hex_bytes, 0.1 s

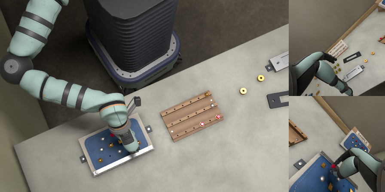R -42 1209 145, 0 100 0, 40 0 -92, 3, tips 13 28 104, 14 49 105, 6 38 53. L 423 970 523, 0 100 0, -54 0 84, 81, tips 13 10 103, 18 -89 104, 3 -90 105. Base. Camera 1265, 0 97 25, 100 0 0

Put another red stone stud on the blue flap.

7DB80082F800800800FFF800800800800800800800800800800800800800800800000800800800800800800800800800800800800
